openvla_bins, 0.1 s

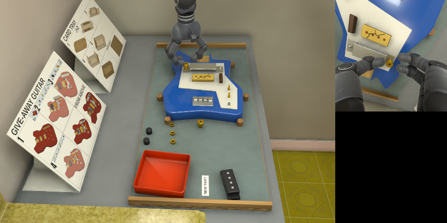R 75 -196 1404, 6 75 66, -97 20 -15, 27, tips 0 -26 159, 15 24 161, -15 24 160. Base. Camera 911, -5 -74 -67

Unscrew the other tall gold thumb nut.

127 123 134 129 143 141 45 128 128 128 128 128 128 128 128 128 128 128 128
